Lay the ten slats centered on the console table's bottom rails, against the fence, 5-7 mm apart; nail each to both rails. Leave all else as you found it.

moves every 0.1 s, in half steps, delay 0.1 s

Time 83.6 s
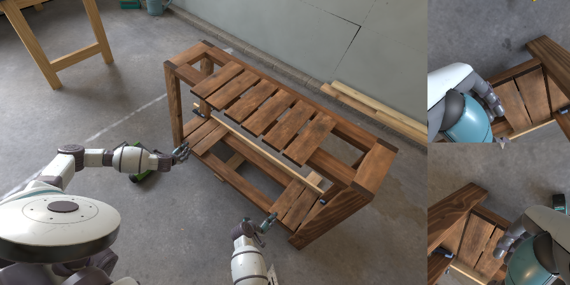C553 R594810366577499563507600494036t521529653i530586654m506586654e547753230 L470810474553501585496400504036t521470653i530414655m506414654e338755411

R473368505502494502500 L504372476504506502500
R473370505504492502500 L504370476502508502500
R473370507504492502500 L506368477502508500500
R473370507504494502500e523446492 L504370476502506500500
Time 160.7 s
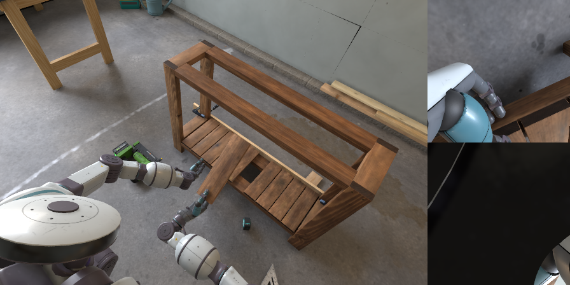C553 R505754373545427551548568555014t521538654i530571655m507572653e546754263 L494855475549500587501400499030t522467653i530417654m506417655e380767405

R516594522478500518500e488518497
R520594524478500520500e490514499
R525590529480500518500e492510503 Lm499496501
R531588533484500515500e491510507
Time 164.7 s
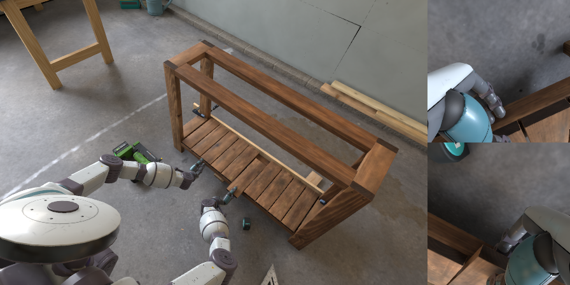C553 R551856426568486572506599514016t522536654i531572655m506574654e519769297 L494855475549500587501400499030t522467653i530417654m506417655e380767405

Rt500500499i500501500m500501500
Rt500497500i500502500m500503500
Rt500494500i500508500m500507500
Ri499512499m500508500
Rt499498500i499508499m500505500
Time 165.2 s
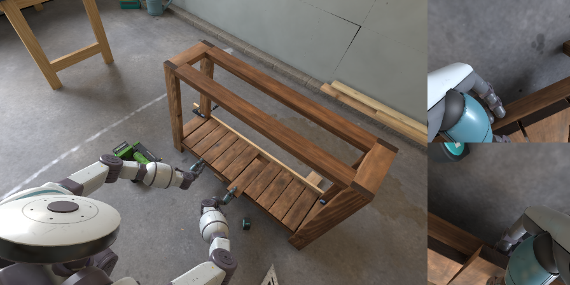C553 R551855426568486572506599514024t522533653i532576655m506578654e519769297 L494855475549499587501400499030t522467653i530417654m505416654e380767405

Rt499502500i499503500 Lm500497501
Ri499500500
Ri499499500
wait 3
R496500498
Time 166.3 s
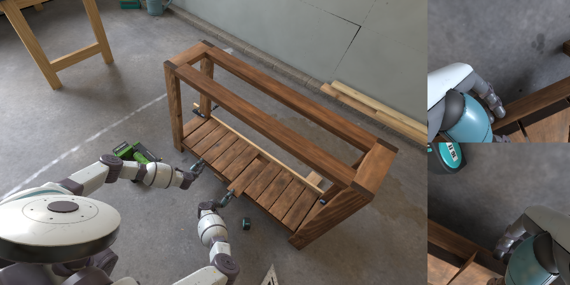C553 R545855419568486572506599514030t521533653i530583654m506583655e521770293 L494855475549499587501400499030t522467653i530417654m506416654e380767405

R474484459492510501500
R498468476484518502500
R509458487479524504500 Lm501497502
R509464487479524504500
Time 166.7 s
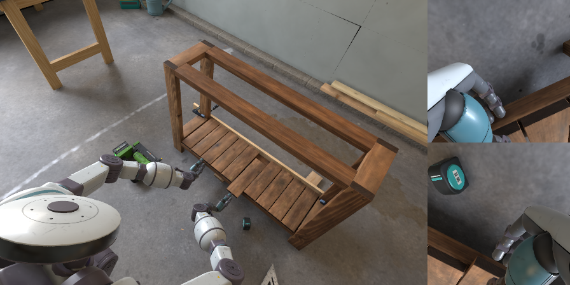C553 R541852411573491568505600507030t521533653i530583654m506583655e525769287 L494855475549499587501400499030t522467653i530417654m506416654e380767405

R505478492488516503500
hold
Lm499497501
R502500502500500500500
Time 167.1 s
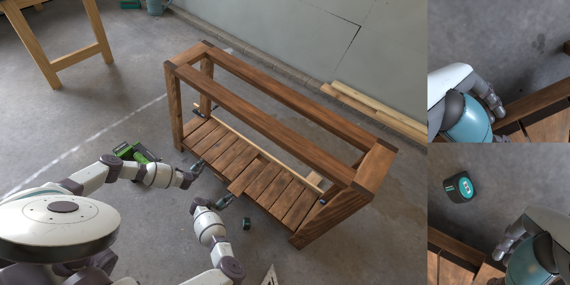C553 R542848409580499560503600497030t521533653i530583654m506583655e526767289 L494855475549499587501400499030t522467653i530417654m507417655e380767405

Lm499497501
R504500500
R514500503495500493500
R523500506489500487500
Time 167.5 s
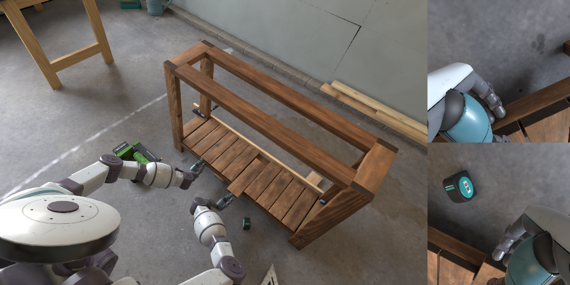C553 R543848409580499560503600497030t521533653i530583654m506583655e526767290 L494855475549499587501400499030t522467653i530417654m506417655e380767405

R517500508491500491500
R509502507
R513502515
R520500524
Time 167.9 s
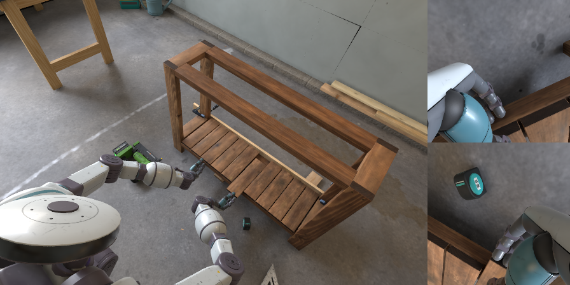C553 R546848411580498560509599492030t521533653i530583654m506583654e525766293 L494855475549499587501400499030t522467653i530417654m506416655e380767405

R523500526
R523500526502500500500m499501500
R523500528 Lm500498501
R521500526
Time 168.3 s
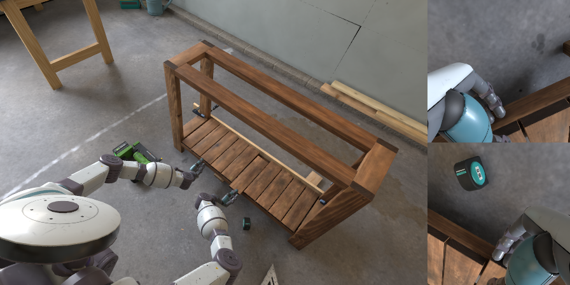C553 R551848417580497560509599493030t521533653i530583654m506583654e523765296 L494855475549499587501400499030t522467653i530417654m506417654e380767405

R513500515
R504500504m500501501
hold
hold
hold
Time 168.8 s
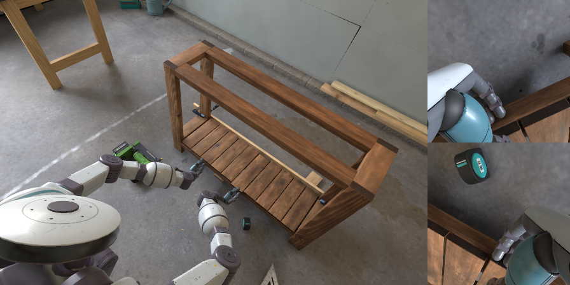C553 R553848419580497560509599493030t521533653i530583654m505584655e522765299 L494855475549499587501400499030t522467653i530417654m506417654e380767405

R494500495
R489500493m500499500e504496498
R471500509502500502500
R453500531502500504500
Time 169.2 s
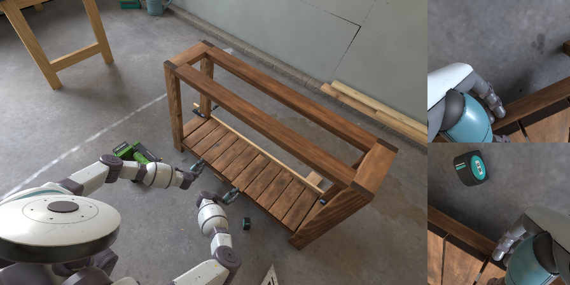C553 R552848419580497560509599493030t521533653i530583654m505584655e522765299 L494855475549499587501400499030t522467653i530417654m506417654e380767405

R437502544504500504500
R437500548504502504500
R434500552504500504500
R439498550504500504500
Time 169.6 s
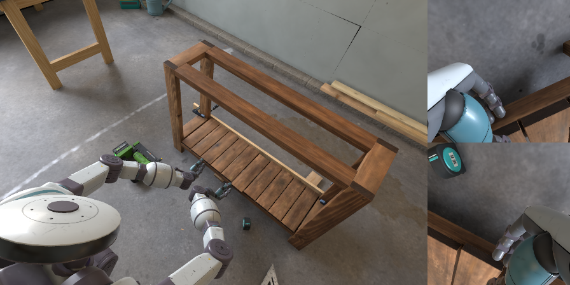C553 R539848428580499560505600495030t521533653i530583654m505583655e515767306 L494855475549499587501400499030t522467653i530417654m506417654e380767405

R461500528
R487500509
R500502500e504494502
hold
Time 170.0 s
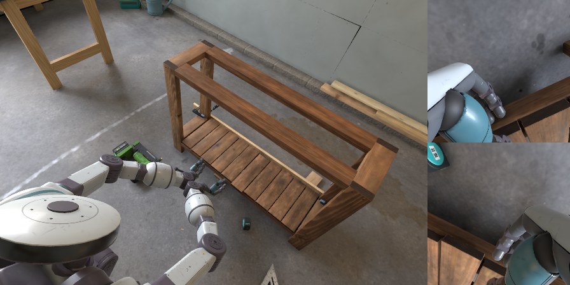C553 R532848433580499559504600496030t521533653i530583654m505583655e508768311 L494855475549499587501400499030t522467653i530417654m506417654e380767405

hold
R528500479498500498500
R558500460495500493500
R573500451493500491500
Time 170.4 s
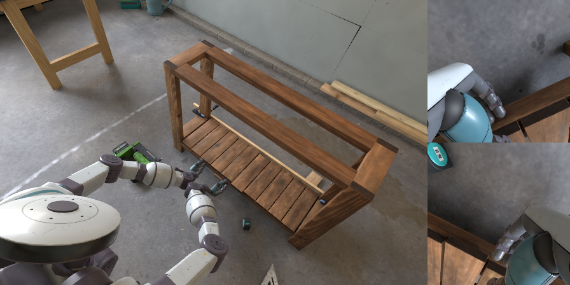C553 R536848431580499560505600495030t521533653i530583654m505583655e510767311 L494855475549499587501400499030t522467653i530417654m506417654e380767405

R567500452493500491500
R567500451493500491500
R565500454493500493500e539486468
R543500474496500496500
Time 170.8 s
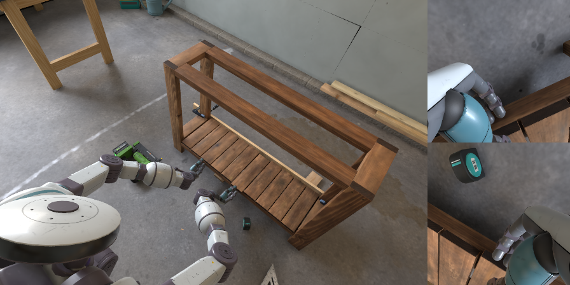C553 R551848420580497560511599490030t521533653i530583654m505583655e519766302 L494855475549499587501400499030t522467653i530417654m506417654e380767405

R518500498
R507502509
R509500511
hold
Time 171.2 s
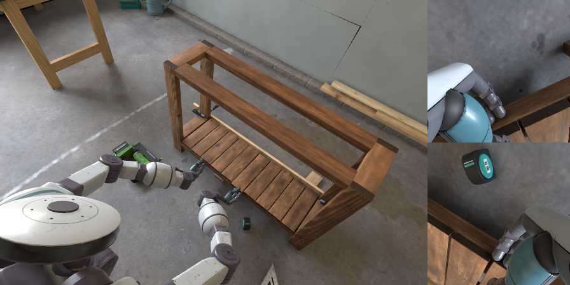C553 R555848420580496560513599489030t521533653i530583654m505583655e521764301 L494855475549499587501400499030t522467653i530417654m506417654e380767405

hold
R496500498m501501499
R490500497502500502500
R486502503509500511500
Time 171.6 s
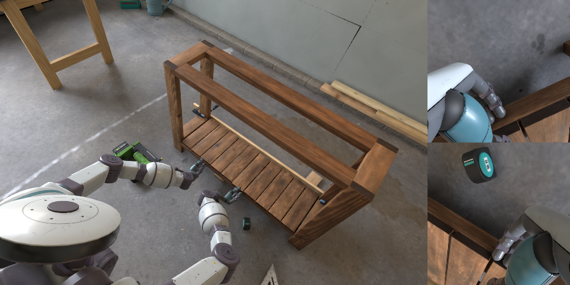C553 R555848420580497560512599489030t521533653i530583654m506583654e521764301 L494855475549499587501400499030t522467653i530417654m506417654e380767405

R483502510514500518500
R487502509511500513500m500500501
hold
Lm499498501
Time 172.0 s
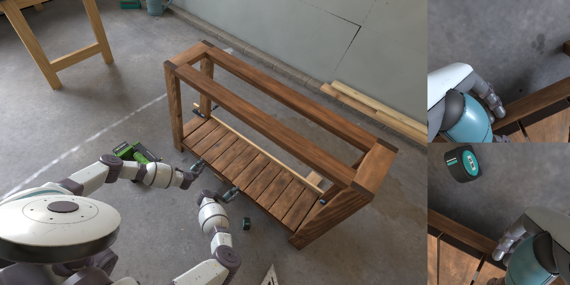C553 R552848421580499560504600496030t521533653i530583654m506584654e522765299 L494855475549499587501400499030t522467653i530417654m506417654e380767405

hold
R502498500
R504498498496500496500
R508498497495500493500
R508498501496500496500 Lm500498501
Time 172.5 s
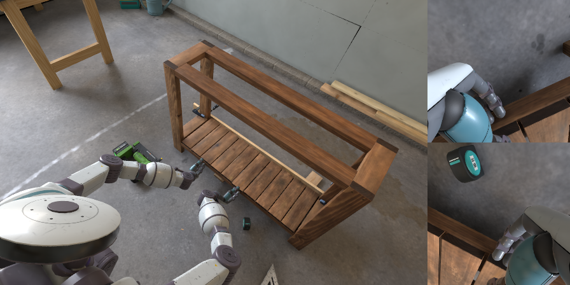C553 R553848421580499560505600495030t521533653i530583654m506584655e522765299 L494855475549499587501400499030t522467653i530417654m505417654e380767405

R508498505498500498500
R509500509
R511502509498500498500
R509500509
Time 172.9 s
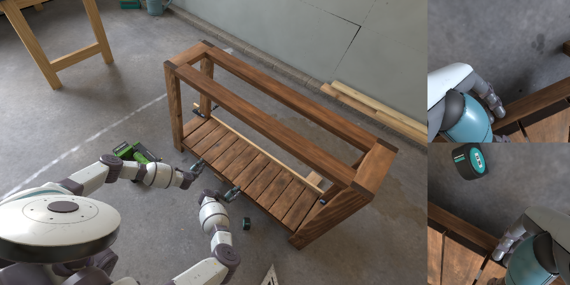C553 R555848422580498560507600494030t521533653i530583654m506583655e521764301 L494855475549499587501400499030t522467653i530417654m505417654e380767405

R505500507m499500500 Lm501498501
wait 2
R504498504
Rm500502501
Lm499497501
hold
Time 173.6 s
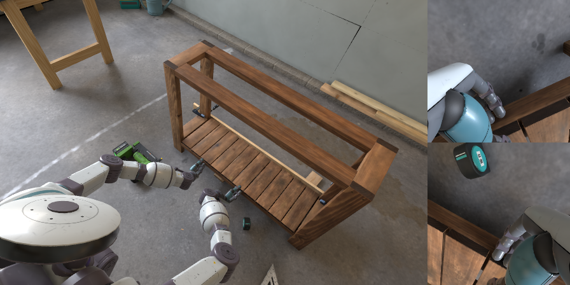C553 R556848423580498560508599492029t521533653i530583654m506582654e520764302 L494855475549499587501400499030t522467653i530417654m506417654e380767405

R506498503m500503502
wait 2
Rm499504502
hold
Lm500498501
hold
R504498502m500505503
R500498498
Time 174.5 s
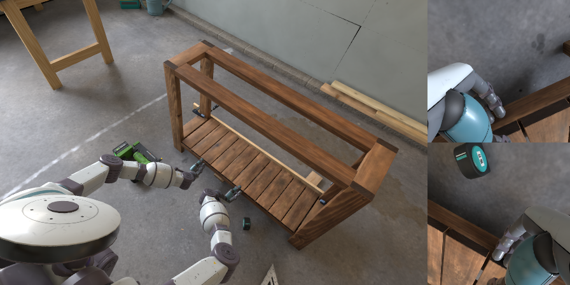C553 R556848422580499560507599492030t521533653i530583654m505582654e521764302 L494855475549499587501400499030t522467653i530417654m506416654e380767405

R497498494
hold
Rm500501500
Rm500497498
hold
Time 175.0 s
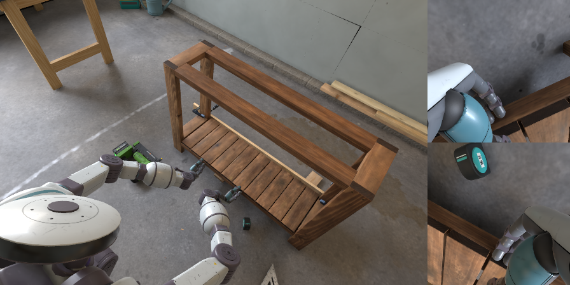C553 R555848422580498560508599493031t521533653i530583654m506586656e521764301 L494855475549499587501400499030t522467653i530417654m506417654e380767405

hold
R504500504 Lm500498502
R507500507
hold
hold
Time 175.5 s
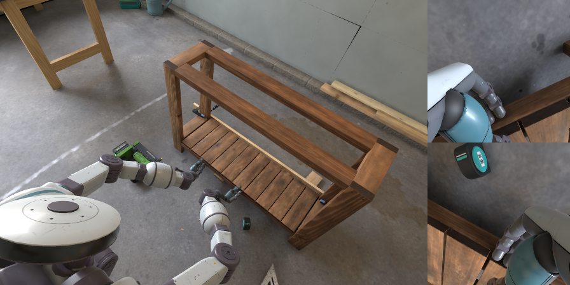C553 R556848422580498560508599493030t521533653i530583654m506584654e521764301 L494855475549500587501400499030t522467653i530417654m506417655e380767405

R504498502
hold
R500498498
R497498494
Lm499497500
hold
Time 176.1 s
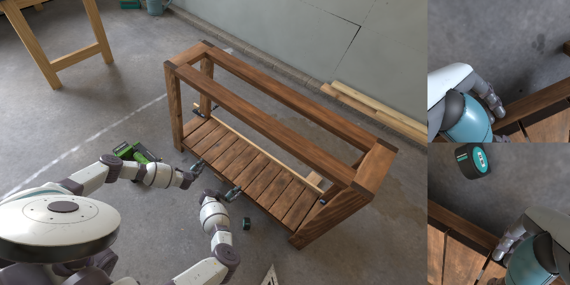C553 R556848422580498560508599493030t521533653i530583654m506584654e521764301 L494855475549500587501400499030t522467653i530417654m506417655e380767405

hold
hold
R504500504 Lm500498501
R507500507
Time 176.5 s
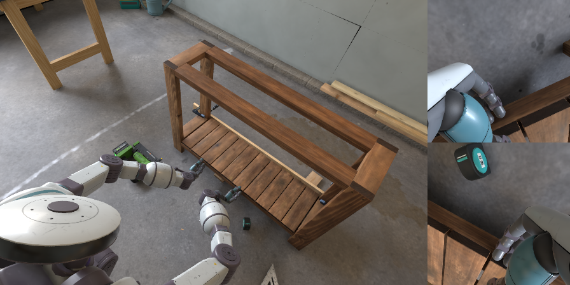C553 R556848422580498560508599493030t521533653i530583654m506584655e521764301 L494855475549499587501400499030t522467653i530417654m505416654e380767405

R505500507
hold
R504498502
Rm500501501
R500498498
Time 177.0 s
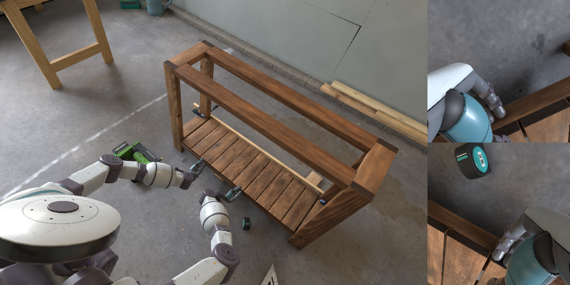C553 R556848422580498560508599493030t521533653i530583654m506582654e521764301 L494855475549499587501400499030t522467653i530417654m505416654e380767405

R497498494e506494499 Lm501498502
Rm500501501
R498500498
hold
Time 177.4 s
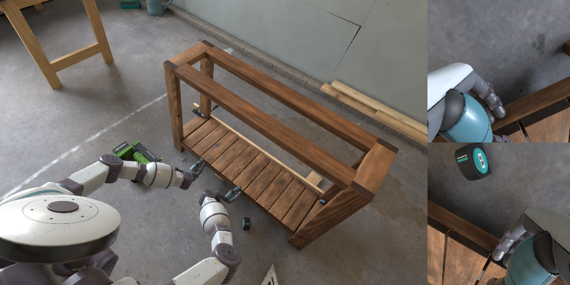C553 R556848421580498560508599493030t521533653i530583654m506584655e522764301 L494855475549500587501400499030t522467653i530417654m506417655e380767405

Rm500499499
Lm499498501
R504500504
R507500509
hold
R504498502m500501501
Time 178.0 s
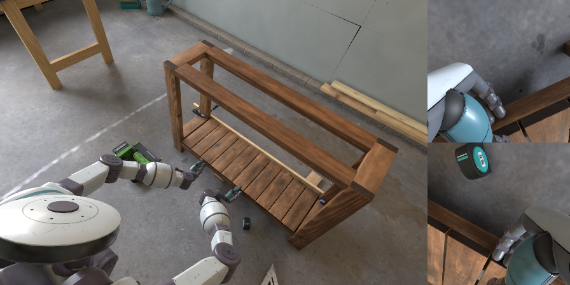C553 R556848422580498560508599493030t521533653i530583654m506582654e521764302 L494855475549500587501400499030t522467653i530417654m506417655e380767405

Lm500497501
R504498500
R500498498m500502501
R497498494
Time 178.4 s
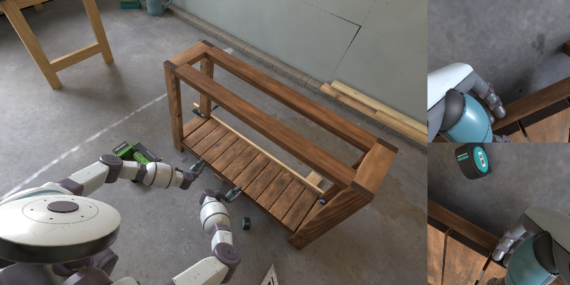C553 R556848422580498560508599493030t521533653i530583654m506582654e521764301 L494855475549500587501400499030t522467653i530417654m506417655e380767405

Rm500502501
Rm500500501
Rm500499500
hold
R498502498t500499500i500502500m500501499
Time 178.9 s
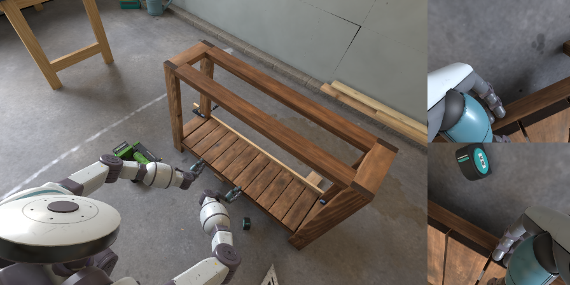C553 R556848421580498560508599493030t521533653i530583654m506584655e522764301 L494855475549500587501400499030t522467653i530417654m506417655e380767405

R495500493t500495500i500505500m500505500 L496500498
R489500487t500492500i500508500m500508500 L489500489
R478500476t500489500i500510500m500510500 L478500478m500500499
R469500467504502502500t500489500i500511500m500511500 L471498467496500498500m500502499
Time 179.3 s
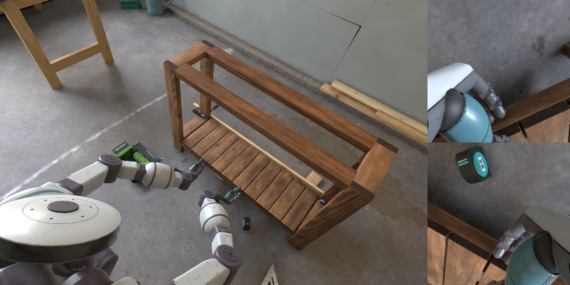C553 R554848419580498560508599493043t521527653i530589654m506590655e523764299 L492855473549499587501400499031t522467653i530417654m506414656e379767405

R469492469517514512500t500492500i500508500 L469488467479498486500
R472484477532528523500 L471478467462496474500
R472478481537536528500 L471472471453496467500
R474482477539538528500 L473472471451496467500
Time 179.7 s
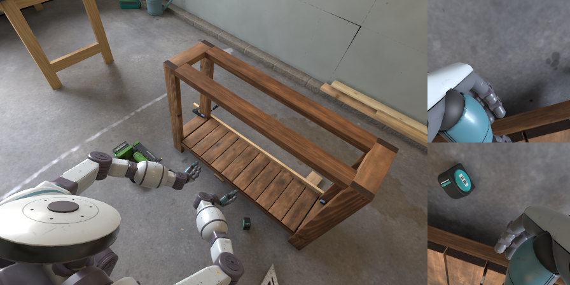C553 R548846412588500548495600508061t521518653i530599654m506599655e524767293 L486853466547510588488402518030t522467653i530417654m506416655e367766408

R474484479539538528500e494518475 L472470475451494467500
R472488479539536528500 L470470477451492465500
R472488479538538526500 L466470480451492465500
R472494477538538526500 L466470482451492465500
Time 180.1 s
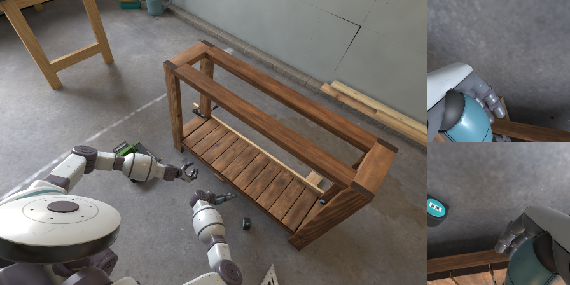C553 R542843406597510523481590540061t521517653i530599654m506599655e523771287 L480847460547529583463421549030t522467653i530417654m506416655e350759412

R472496479538538526500 L465470484453490463500
R474496477538540524500 L465470486453488463500
R474496479536542524500 L463470486453488465500
R474500477536542522500 L463468488453488463500
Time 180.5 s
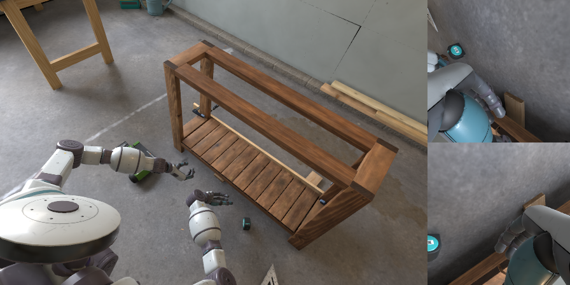C553 R537842400596527498482570569061t521517653i530599654m506599655e518778281 L472842456550544575440455566030t522467653i530417654m506416655e336751414

R474500479536540522500e474528477 L463470488453486463500
R474500477536540522500e474528475 L461470488455486463500
R476500477536542520500e468530475 L461470488456486461500
R476502477536544520500e464532474 L461472488456484461500
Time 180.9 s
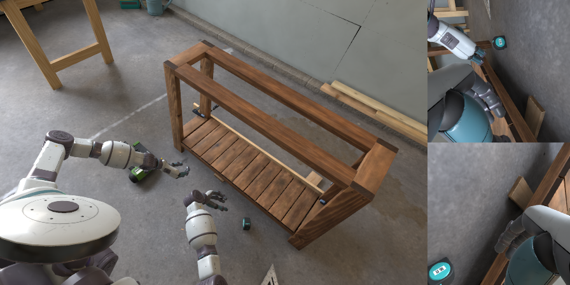C553 R531843396588544481494549587061t521517653i530599654m506599655e512785276 L465836453555552565428490568030t522467653i530417654m506416655e327738417

R476502477536544520500e462530476 L461472488458484462500
R476502476536544518500e460530474 L459472488458484460500
R478504476535544516500e458530474 L459472488458484458500
R478504476535544516500e456530473 L459472488460484458500
